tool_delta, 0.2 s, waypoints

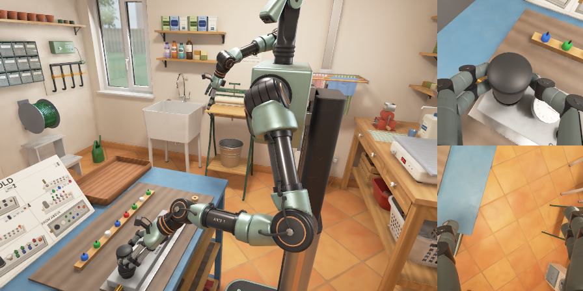R -45 302 1337, -35 90 26, -6 -29 95, 126, tips 0 -75 146, 12 74 147, -12 74 147. L -266 621 580, -77 63 -12, -15 0 99, 42, tips 0 29 145, 12 -30 146, -12 -30 146. Base. Camera 745, 1 39 92, 100 -3 0

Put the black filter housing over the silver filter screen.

R500500500 L494500504500500500485t500485495i500512498m500512497 B500500500
